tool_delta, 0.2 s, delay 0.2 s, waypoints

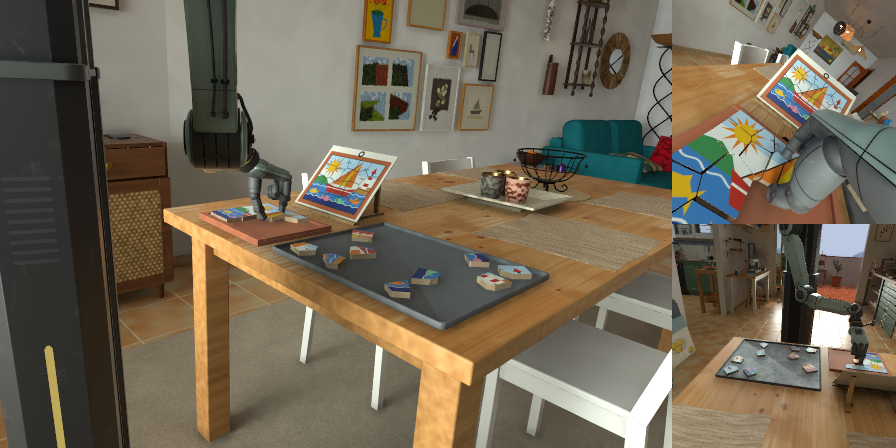R -153 335 1284, 12 99 12, 70 -17 69, 27, tips 20 24 149, 19 86 150, 8 54 75, -13 52 67. Base. Camera 371, 1 27 96, 100 -5 0

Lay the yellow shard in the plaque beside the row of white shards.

R501502500500499499484t501512498i501489498m500498502r500500500 B500500500
